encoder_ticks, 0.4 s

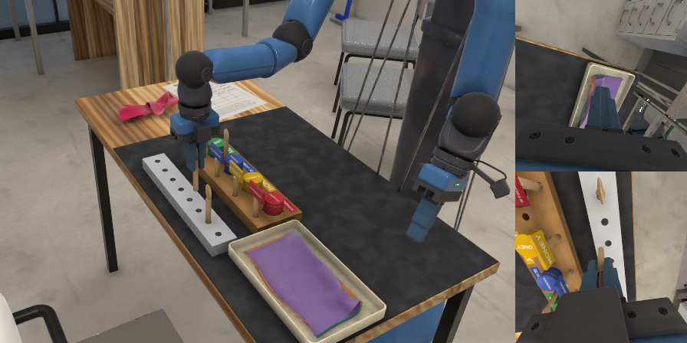R joints -14 29 71 0 -100 -74, 593 -87 125, 0 0 -100, 100 -4 0, 11. L joints 33 -7 127 10 -98 -112, 412 384 188, 40 6 -91, 90 12 41, 0. Torso joints 687. Base. Camera 1084 809 790, -50 -67 -56, -82 57 6
1888,2381,2855,2049,908,1209,11,2422,1972,3494,2162,930,776,0,687,0,0,2048

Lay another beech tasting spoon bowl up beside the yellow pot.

1881,2292,3009,2049,841,1216,8,2422,1972,3494,2162,930,776,0,687,0,0,2048
